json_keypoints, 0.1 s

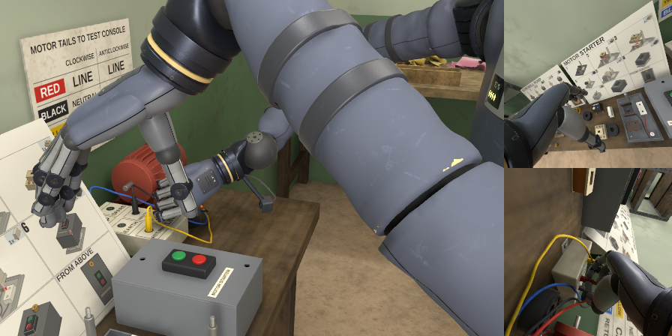R 653 -155 840, 85 -24 -46, 29 96 2, 0, tips 17 36 106, 19 57 108, 6 45 63, -10 43 56, -22 42 51. L 578 261 1067, 0 0 -100, -100 0 0, 96, tips 15 12 123, 21 -106 124, 4 -106 125, -13 -107 122, -28 -104 102. Base. Camera 451 658 1275, 3 -92 -39, -100 -3 1
{"right": {"points": [550.2, -125.6, 895.5, 649.7, -164.4, 839.8, 655.4, -145.2, 840.2], "thumb": [16.6, 36.4, 105.8], "index": [19.1, 57.1, 108.4], "middle": [6.5, 44.7, 62.6], "ring": [-10.4, 43.2, 55.8], "little": [-22.0, 41.7, 51.1]}, "left": {"points": [578.3, 260.5, 1187.2, 520.2, 260.5, 1067.2, 636.2, 260.6, 1067.1], "thumb": [15.0, 12.0, 123.1], "index": [21.1, -105.6, 124.2], "middle": [4.0, -106.2, 125.3], "ring": [-12.6, -106.9, 121.5], "little": [-28.2, -104.4, 102.2]}, "base": [0.0, 0.0, 0.000]}

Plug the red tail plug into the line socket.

{"right": {"points": [550.4, -125.6, 894.5, 649.6, -164.6, 838.5, 655.5, -145.1, 838.9], "thumb": [17.7, 35.8, 105.3], "index": [18.5, 58.7, 106.5], "middle": [6.5, 43.7, 70.8], "ring": [-9.9, 40.6, 61.5], "little": [-21.0, 39.1, 56.2]}, "left": {"points": [577.6, 260.6, 1187.1, 519.6, 260.6, 1067.1, 635.6, 260.6, 1067.1]}}
